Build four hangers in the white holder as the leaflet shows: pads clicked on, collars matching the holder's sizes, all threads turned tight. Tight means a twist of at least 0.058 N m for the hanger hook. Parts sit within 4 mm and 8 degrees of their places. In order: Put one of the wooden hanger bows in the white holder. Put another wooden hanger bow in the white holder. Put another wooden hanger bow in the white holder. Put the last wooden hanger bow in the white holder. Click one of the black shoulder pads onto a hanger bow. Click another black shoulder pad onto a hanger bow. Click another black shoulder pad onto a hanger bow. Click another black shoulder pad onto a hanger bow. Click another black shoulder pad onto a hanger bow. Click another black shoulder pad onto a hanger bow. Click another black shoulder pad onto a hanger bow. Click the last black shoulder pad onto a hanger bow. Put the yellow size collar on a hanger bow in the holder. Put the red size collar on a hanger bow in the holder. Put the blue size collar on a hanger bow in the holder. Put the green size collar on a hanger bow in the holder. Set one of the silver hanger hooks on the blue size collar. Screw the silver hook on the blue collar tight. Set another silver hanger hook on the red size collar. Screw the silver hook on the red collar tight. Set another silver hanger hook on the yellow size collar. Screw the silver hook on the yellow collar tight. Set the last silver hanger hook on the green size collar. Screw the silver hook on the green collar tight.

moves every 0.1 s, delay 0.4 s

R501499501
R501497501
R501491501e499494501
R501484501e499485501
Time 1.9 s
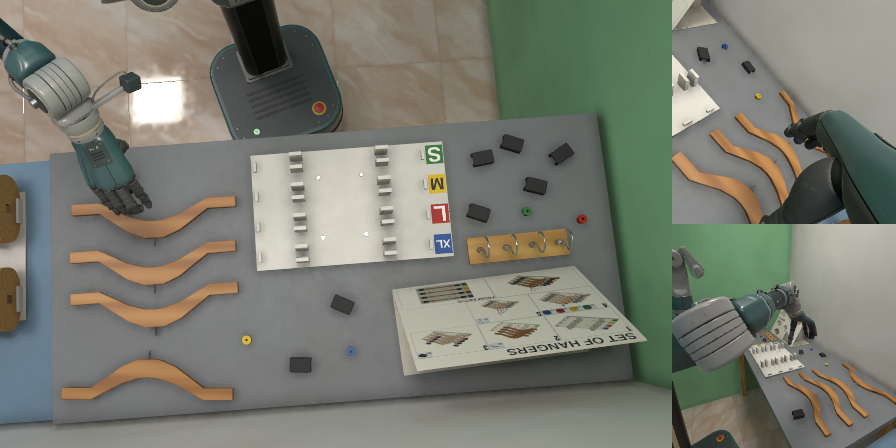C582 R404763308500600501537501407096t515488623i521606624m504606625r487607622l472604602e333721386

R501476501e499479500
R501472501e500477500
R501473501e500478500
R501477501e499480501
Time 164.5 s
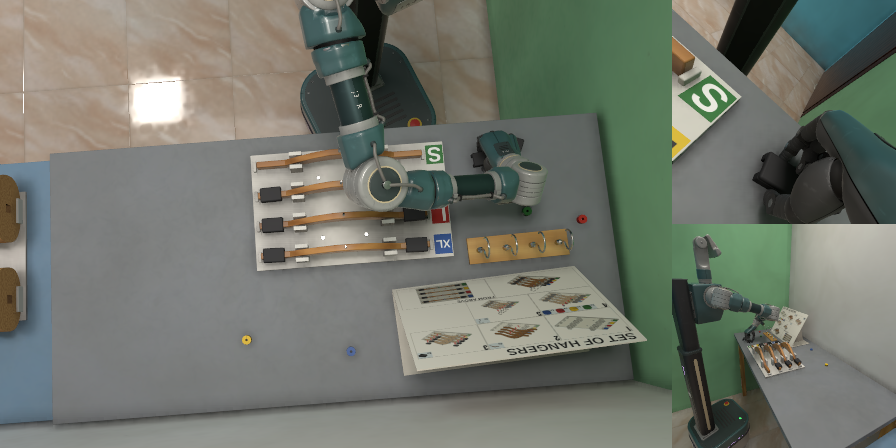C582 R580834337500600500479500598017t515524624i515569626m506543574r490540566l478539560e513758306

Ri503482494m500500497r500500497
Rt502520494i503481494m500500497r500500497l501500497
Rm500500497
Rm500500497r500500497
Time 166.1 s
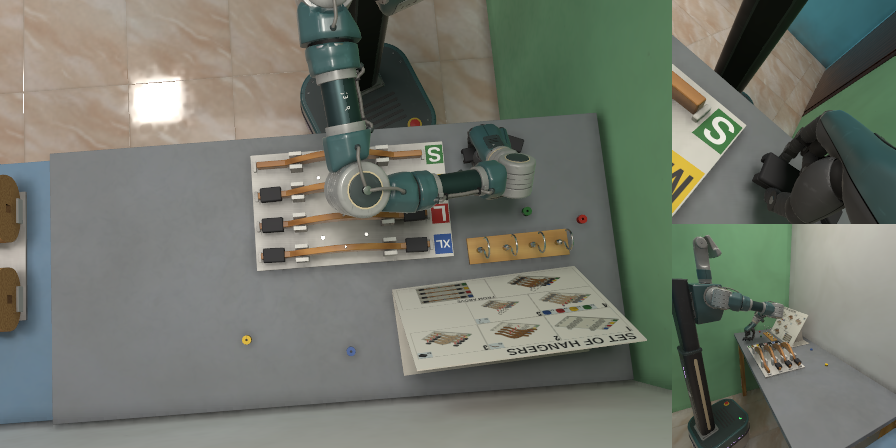C582 R570824337501600496482504598015t515525624i515566625m507544563r490541557l478541552e502752301

R463500504497503500500
R476505503498502501500
R489507502
R497506501
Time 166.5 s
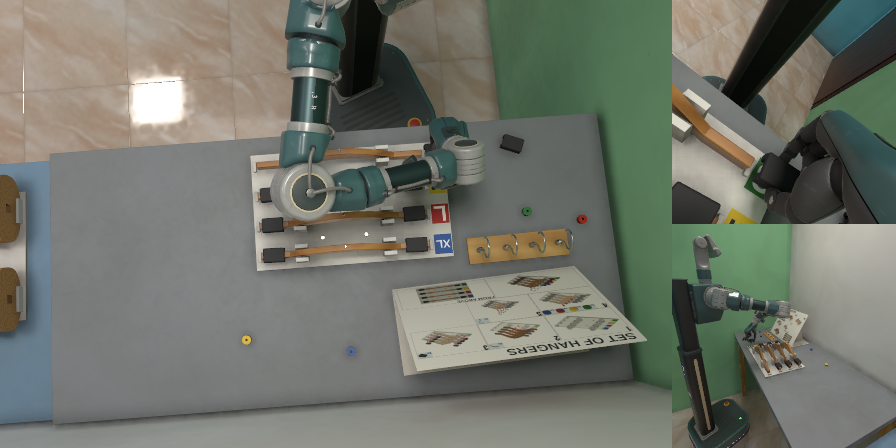C582 R548819338502599488488512599015t515525624i515566625m507545563r490542556l478542551e479745299

hold
R500501501
hold
hold
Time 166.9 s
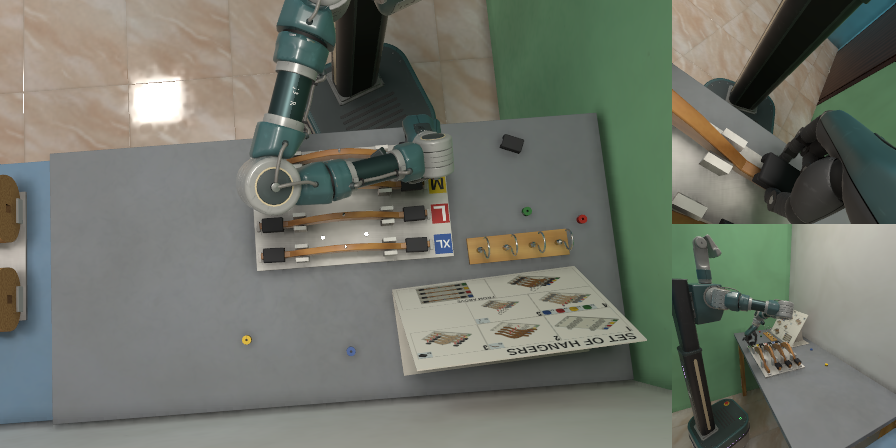C582 R536820339502599485491515598015t515525624i515566625m507545563r490542556l478542551e468744301

R501501502
R501502502
R501504502
R501505502501500500500
R501506502
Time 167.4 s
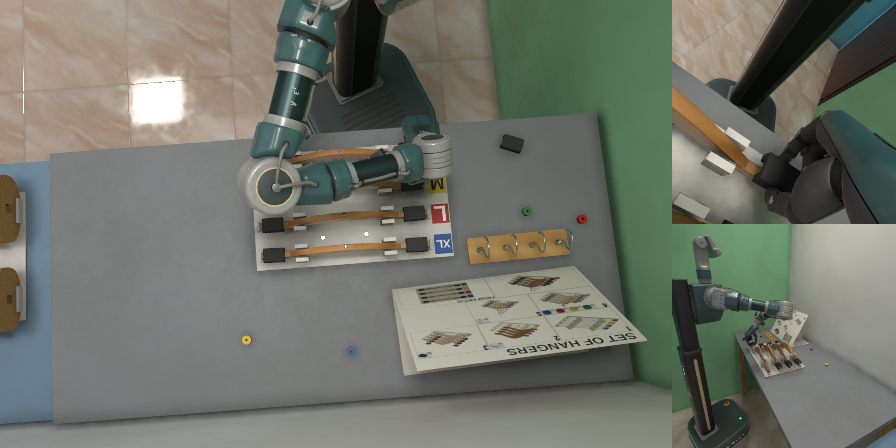C582 R536821339501599485491515598015t515525624i515566625m507545563r490542556l478542551e468744301

R501506502
R500504500
R500502498
R501501497501500500500
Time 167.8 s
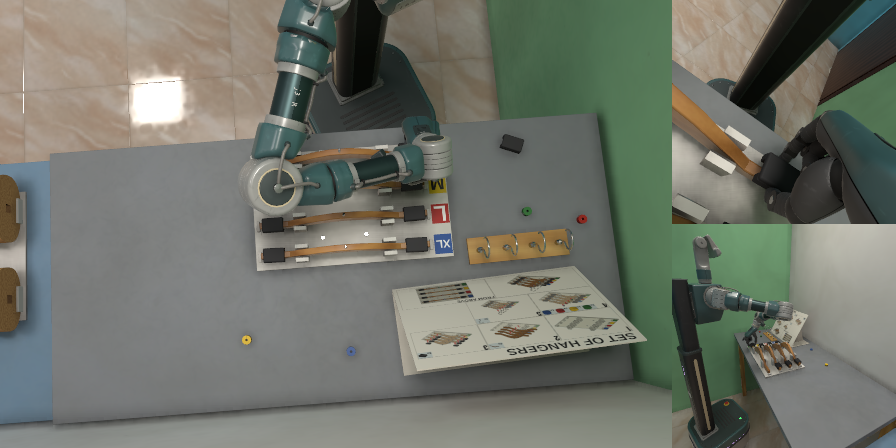C582 R536823339501599486491514599015t515525624i515566625m507545563r490542556l478542551e468745302

R501502497503500500500
R501503498507500500500
R500503499510500501500
R500502501509500501500
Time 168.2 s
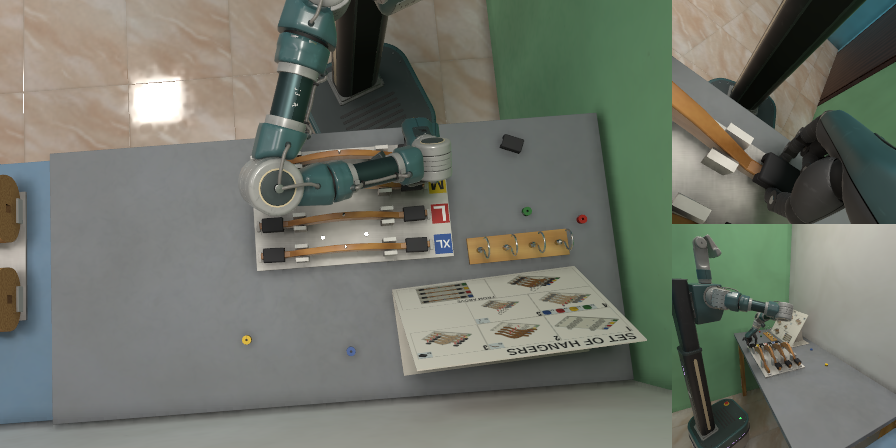C582 R536824339501599486491514599015t515526624i515567625m507545563r490542556l478542551e468746302

R501501501507500500500
R501501502504500500500
hold
hold
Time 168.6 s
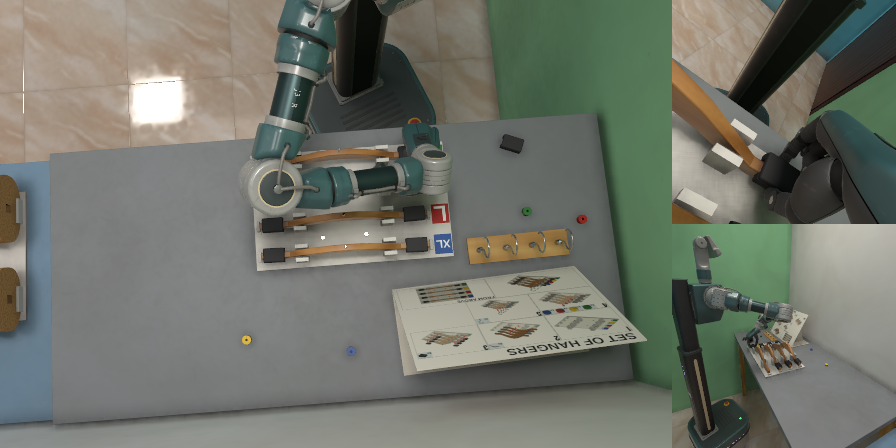C582 R536826338500600497491503600015t515526624i515567625m507545563r490542556l478542551e468748302

hold
R499501501t503531489i505470488m500500501
R499503502t505542481i508460479
R500503502t505543480i508459478r500501500
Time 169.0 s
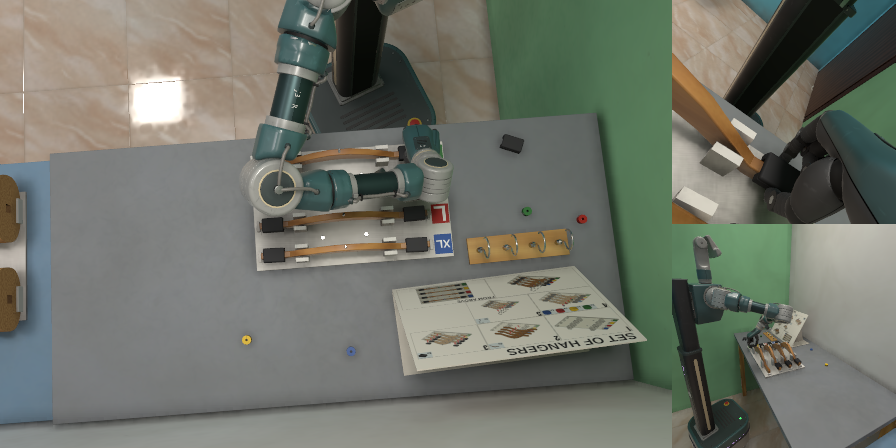C582 R536826338500600502491498600015t515525624i515566625m507545563r490542556l478542551e468749302

R502502502t506544479i509459478m500501500
R502503502
R500504502m500500499
R500508502
R500511503
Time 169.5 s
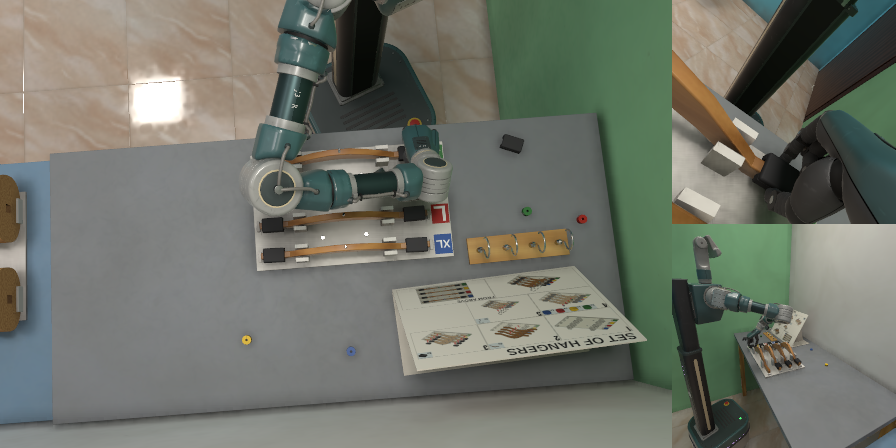C582 R536827338500600501491499600015t515526624i515566625m507545563r490542556l478542551e468749303

R499511503
hold
R500506502e502499499
R500501502500499501500e500498499
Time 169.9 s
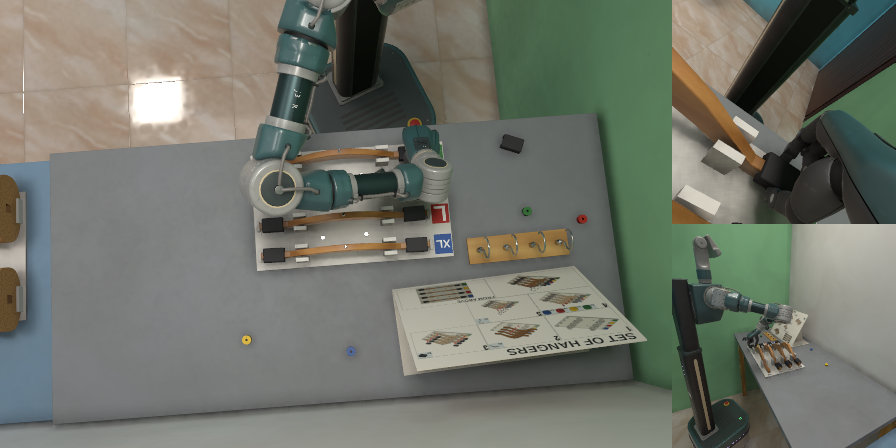C582 R537827338500600501491499600014t515526624i515566625m507545563r490543556l478542551e468750303

R500497502500496500500e503498499
R500494502500494500500
R500494502500502500500
R501496502500511500500
